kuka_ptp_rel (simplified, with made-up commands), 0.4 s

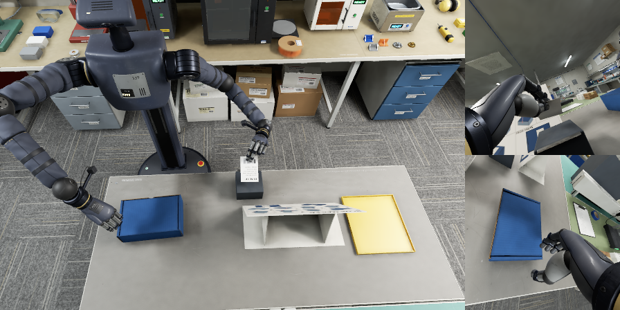R joints 114 23 -144 88 -37 24 143, 570 -111 161, -7 -12 -99, 46 88 -14, 54, tips 15 12 124, 21 81 126, 4 81 125, -13 82 121, -28 84 109. L joints -35 27 38 93 -25 60 78, 360 458 160, 81 -45 -38, -41 3 -91, 0, tips 15 -40 125, 23 -49 125, 6 -52 124, -10 -43 56, -22 -42 51. Torso joints 750. Base. Camera 1018 316 1186, -55 6 -83, 10 99 0

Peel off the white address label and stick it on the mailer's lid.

R: PTP_REL {A1 -0.01, A2 0.16, A3 0.02, A4 0.06, A5 -0.02, A6 0.00, A7 -0.10}
R: GRIP(54.6)
L: PTP_REL {A1 -0.02, A2 -1.72, A3 -1.83, A4 4.04, A5 -1.20, A6 -3.89, A7 -0.53}
